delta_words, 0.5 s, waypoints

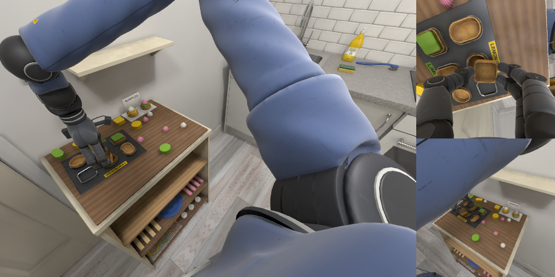R -390 487 387, 0 100 1, 46 1 -89, 45, tips 0 -34 176, 15 34 178, -15 33 178. Base. Camera 564, 0 71 70, 100 0 0

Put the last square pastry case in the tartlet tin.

R left 62 down 11 near 43 ccw 19 close 15t500510498i500492498m500490498 B500500500
